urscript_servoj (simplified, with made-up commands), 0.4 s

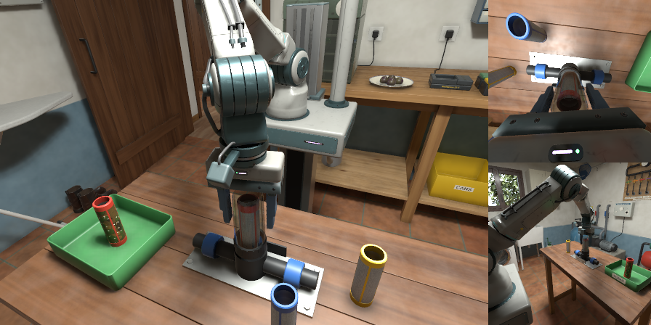R joints 15 50 47 80 -38 66 -155, 642 133 136, 0 0 -100, 22 -98 0, 64. Torso joints 563. Base. Camera 945 294 457, -75 -40 -53, -45 89 -5
servoj([0.2546, 0.8756, 0.8170, 1.4031, -0.6557, 1.1468, -2.7128])
rq_move(108)
set_torso([0.563])
set_base([0.000, 0.000, 0.0000])

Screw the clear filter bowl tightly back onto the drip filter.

servoj([0.2534, 0.8752, 0.8174, 1.4029, -0.6579, 1.1486, -2.7230])
rq_move(155)
